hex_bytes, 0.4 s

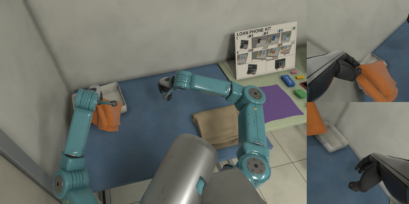R 17 778 739, -3 100 9, -48 -9 87, 41, tips 15 18 124, 22 75 126, 4 75 125. L -272 690 618, -6 98 18, 22 19 -96, 1, tips 20 -57 116, 22 -77 129, 4 -70 126. Base. Camera 1781, -4 75 66, 100 6 0

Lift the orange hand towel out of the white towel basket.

800800800800800800927800800800800800800800800800800800800800800800FFF8008008008008008008008008008267F8800
